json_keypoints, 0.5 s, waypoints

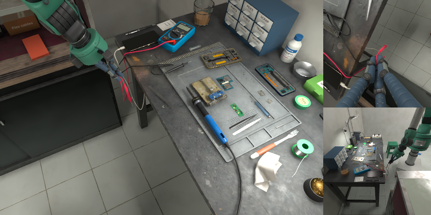R 709 -313 767, 9 -40 -91, -100 -5 -8, 5. Camera 107 -440 1395, 58 -3 -81, -5 -100 0
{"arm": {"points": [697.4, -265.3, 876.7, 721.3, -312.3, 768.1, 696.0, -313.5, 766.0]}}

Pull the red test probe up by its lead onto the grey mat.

{"arm": {"points": [685.6, -302.8, 1001.4, 695.6, -331.6, 884.9, 676.5, -337.4, 886.4]}}
